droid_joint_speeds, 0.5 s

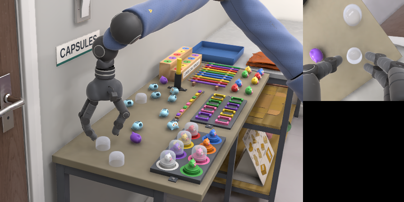R joints -21 138 4 89 -65 43 134, 697 -688 840, 1 -1 -100, 91 -41 1, 52, tips 0 -38 177, 15 36 178, -15 36 178. Torso joints 296. Base. Camera 1520 265 1452, -68 -63 -37, -69 72 5

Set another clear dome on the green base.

[-0.04, -0.05, 0.02, 0.05, 0.04, -0.08, 0.05, 0.76, 0.000, 0.023, 0.000, 0.000, -0.023, 0.000, 0.000, -0.021, 0.000, 0.000, 0.000, 0.000, 0.000]
